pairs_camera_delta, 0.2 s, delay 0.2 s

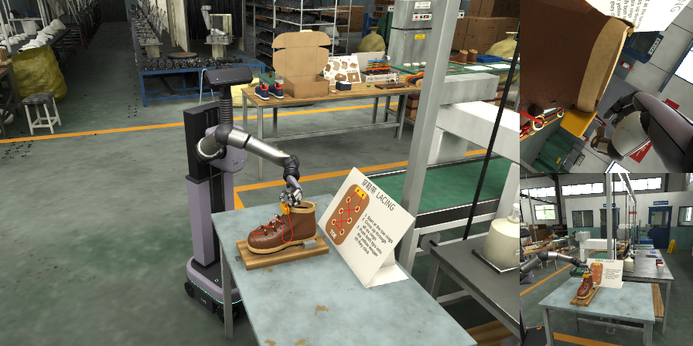R 96 116 1442, -60 68 -42, 75 29 -60, 7, tips 14 25 91, 15 53 92, 5 36 62, -8 34 56. Base. Camera 968, -1 -90 -44

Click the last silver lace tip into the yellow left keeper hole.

position x=+0 y=-20 z=-10 rotation rx=+0.0 ry=+0.2 rz=+0.1 grip=+1 thumb thumb_x=+0 thumb_y=+0 thumb_z=+0 index index_x=+0 index_y=+0 index_z=+0 middle middle_x=+0 middle_y=+0 middle_z=+0 ring ring_x=+0 ring_y=+0 ring_z=+0 | base forward=+0 left=+0 turn_left=+0.0
